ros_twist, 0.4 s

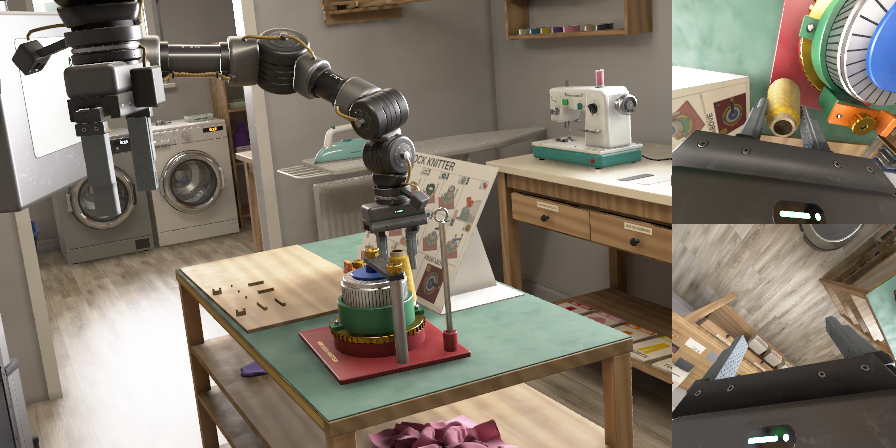R 397 -494 426, 0 0 -100, 0 100 0, 110. L 621 275 115, 0 -1 -100, -92 -38 0, 43. Base. Camera 676 -1294 557, -10 97 -22, 99 8 -10

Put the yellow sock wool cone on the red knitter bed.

right_twist: {linear: {x: 0.000, y: 0.000, z: 0.000}, angular: {x: 0.00, y: 0.00, z: 0.00}}
right_gripper: {position: 0.110}
left_twist: {linear: {x: 0.002, y: 0.001, z: -0.051}, angular: {x: -0.01, y: 0.00, z: 0.00}}
left_gripper: {position: 0.062}
cmd_vel: {linear: {x: 0.000, y: 0.000}, angular: {z: 0.000}}
